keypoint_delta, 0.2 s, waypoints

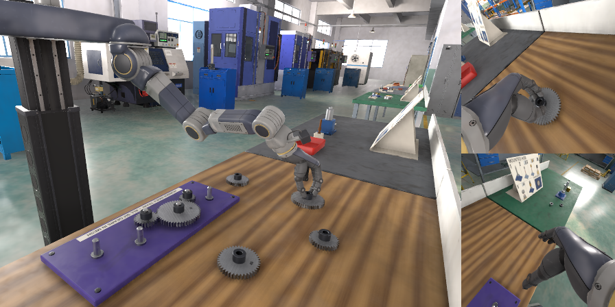R -350 78 293, 34 94 -3, -38 10 -92, 96, tips 15 -12 123, 21 106 124, 4 106 125, -13 107 122, -28 104 102. L 238 352 703, 12 97 -22, -88 0 -48, 17, tips 16 -31 124, 23 -63 125, 6 -62 125, -10 -41 57, -21 -41 52. Base. Camera 379, 2 33 94, 100 -5 0

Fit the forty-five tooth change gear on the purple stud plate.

R500500500 L500497501513500506487500492t502479493i498510497m500510496r499498499l500500500 B500500500
